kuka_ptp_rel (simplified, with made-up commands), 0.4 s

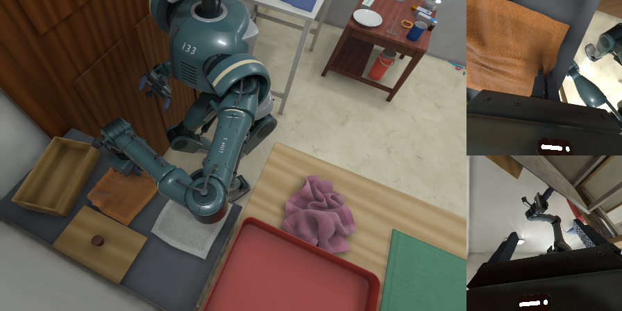R joints -45 20 0 121 134 -61 9, 226 -110 775, 43 86 28, -45 47 -76, 110. L joints 87 50 -93 121 85 -87 18, 383 180 795, 1 1 -100, -80 -60 -2, 4. Torso joints 261. Base. Camera 335 647 1567, -28 -42 -86, -87 49 5

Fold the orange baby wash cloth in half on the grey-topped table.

L: PTP_REL {A1 0.35, A2 0.05, A3 0.32, A4 0.96, A5 0.44, A6 -0.46, A7 0.86}
L: GRIP(0.0)
